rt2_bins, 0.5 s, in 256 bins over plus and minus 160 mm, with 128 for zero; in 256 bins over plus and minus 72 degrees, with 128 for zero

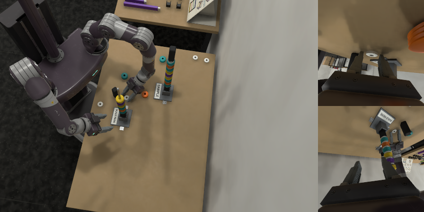R 415 -109 273, 26 65 -71, -93 37 -1, 60. L 312 126 20, -17 -69 -70, 97 -24 0, 44. Base. Camera 845 -329 1568, -21 32 -93, 78 63 4

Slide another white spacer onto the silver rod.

0 128 128 128 128 128 128 93 128 128 127 128 128 128 201 128 128 128
